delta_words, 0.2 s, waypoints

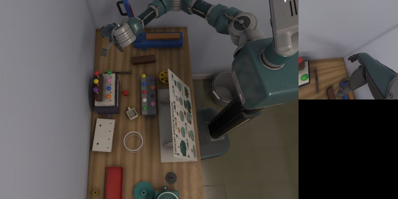R -168 942 627, 5 99 16, -72 -8 69, 96, tips 15 -12 123, 24 105 124, 6 106 125, -10 40 66, -22 39 59. Camera 1268, 1 94 34, 100 -1 0

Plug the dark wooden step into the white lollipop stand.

R right 14 down 38 away 14 tipaway 3 ccw 1 tipright 6t500500500i499500500m500500500r500500500l500500500
